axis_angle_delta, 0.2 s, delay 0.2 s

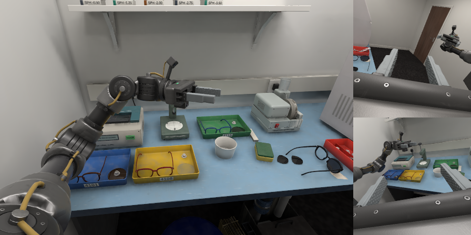R 414 -107 393, 36 93 -7, 93 -36 -1, 110. L 550 276 364, 25 -97 6, -96 -24 11, 57. Camera 120 57 569, 67 54 -50, 63 -78 0

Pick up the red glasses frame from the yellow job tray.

right position: 0.0 0.0 0.0; rotation: 0.41 0.12 0.90 0.1
left position: 2.0 1.6 -7.8; rotation: -0.15 0.72 -0.67 27.5; gripper: 1.7
